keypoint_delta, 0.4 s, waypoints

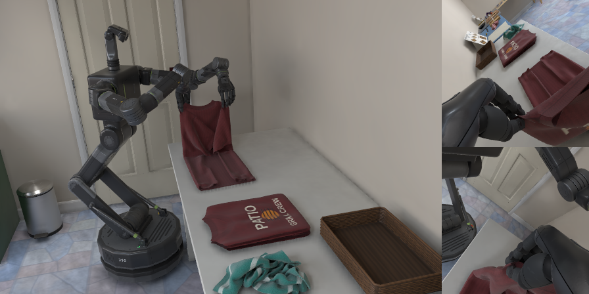R -240 597 2008, 2 100 -8, -18 8 98, 0, tips 14 37 124, 23 50 126, 2 49 126, -12 47 121, -27 88 110. L -21 599 2048, 1 100 -8, -19 8 98, 0, tips 15 -37 125, 23 -51 126, 4 -52 126, -12 -47 122, -27 -49 109. Base. Camera 1667, -2 38 93, 100 7 0

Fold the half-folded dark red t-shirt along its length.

R505500532500500499500500499t505531485i496481491m503490495r500500500l500501500 L506500530499499500499499500t504467483i496520491m501511494r500500500 B502470503
